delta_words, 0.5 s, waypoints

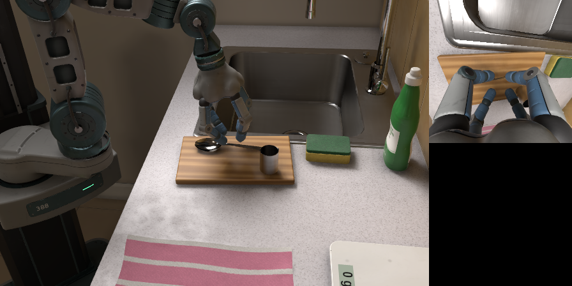R 13 583 865, 22 97 -12, 65 -24 -72, 38, tips 0 -30 157, 27 0 157, 0 27 157, -27 0 157. Camera 1549, -2 58 82, 100 4 0

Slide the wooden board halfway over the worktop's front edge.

R up 30 tipaway 0 open 70t500467500i536500501m500537500r464500500
